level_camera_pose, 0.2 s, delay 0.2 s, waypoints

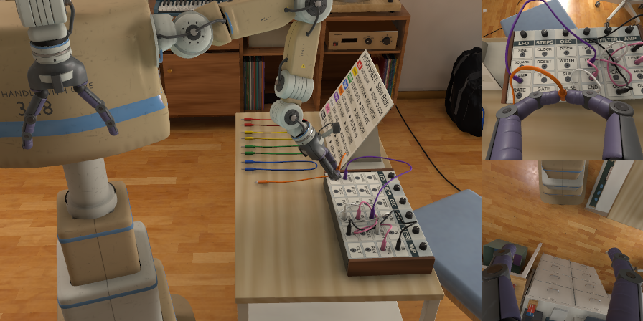R -309 493 806, 0 100 0, 96 0 28, 126, tips 0 -74 146, 0 74 147. L 246 843 1164, 62 79 2, 3 0 -100, 5, tips 0 11 130, 0 -10 131. Base. Camera 1732, -1 57 82, 100 2 0
R423623452500600500596500528126t500500500i500500500 L561711541562579502503500400005t500500500i500500500 B500500500

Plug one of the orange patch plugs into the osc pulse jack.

L567723538572569502503500400000t500482486i500528477
